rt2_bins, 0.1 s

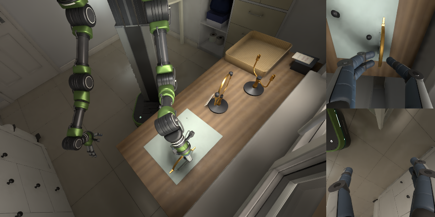R 647 -213 -10, 0 0 -100, 100 0 0, 126, tips 0 -75 146, 12 74 147, -12 74 147. L 726 370 185, 0 0 -100, 66 75 0, 25, tips 0 22 145, 12 -21 146, -12 -21 146. Base. Camera 948 405 946, -53 -17 -83, -11 98 -13

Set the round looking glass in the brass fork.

0 128 128 128 128 128 128 0 128 128 128 128 128 128 128 128 128 128 129 123 126 127 128 203 128 128 128 128 128 128 128 128 128 128 128 128
